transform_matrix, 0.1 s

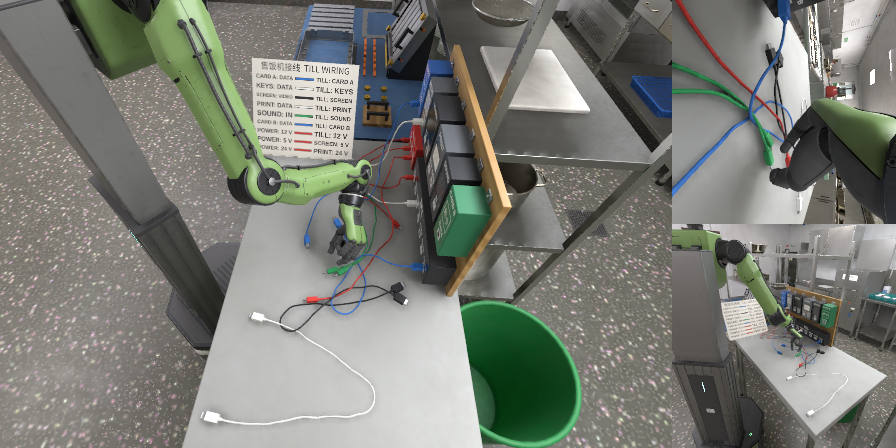R 163 -472 863, -64 16 -75, -26 -97 1, 14, tips 15 27 125, 15 67 125, 6 44 74, -10 40 66. Base. Camera -201 -787 1628, 46 40 -79, 68 -73 2
matrix: 0.723 -0.260 -0.640 0.163 -0.203 -0.966 0.163 -0.472 -0.660 0.012 -0.751 0.863; gripper: 0.014; thumb: 0.015 0.027 0.125; index: 0.015 0.067 0.125; middle: 0.006 0.044 0.074; ring: -0.010 0.040 0.066
base: 0.000 0.000 0.000

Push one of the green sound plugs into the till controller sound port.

matrix: 0.733 -0.234 -0.639 0.184 -0.145 -0.971 0.190 -0.484 -0.665 -0.046 -0.745 0.854; gripper: 0.000; thumb: 0.016 0.040 0.122; index: 0.017 0.057 0.123; middle: 0.006 0.044 0.072; ring: -0.010 0.040 0.064
